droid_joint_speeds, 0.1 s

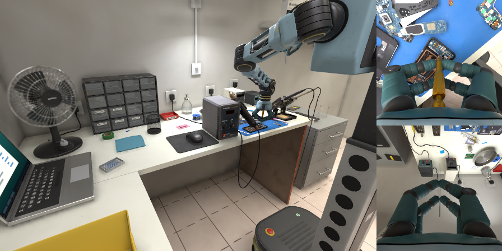R joints 117 68 -101 133 75 -78 -24, 473 -219 1169, 57 0 -82, 0 100 0, 0, tips 19 -7 130, 19 6 130, -19 9 130, -19 -7 131. L joints 68 7 -112 76 -108 62 -64, 406 -8 787, 0 0 -100, -78 -63 0, 4, tips 19 10 109, 19 -11 109, -19 -6 107, -19 6 107. Torso joints 784. Base. Camera -330 857 1214, 82 -42 -39, -46 -89 -2

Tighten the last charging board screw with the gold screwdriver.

[0.00, 0.00, 0.00, 0.01, 0.00, 0.00, 0.00, 1.00, 0.000, 0.000, 0.000, 0.000, 0.000, 0.000, 0.000, 0.000, 0.000, 0.000, 0.000, 0.000, 0.09, -0.07, -0.11, -0.16, 0.19, -0.08, -2.09, 1.00, 0.000, 0.000, 0.000, 0.000, 0.000, 0.000, 0.000, 0.000, 0.000, 0.000, 0.000, 0.000, 0.000, 0.000, 0.000, 0.00]
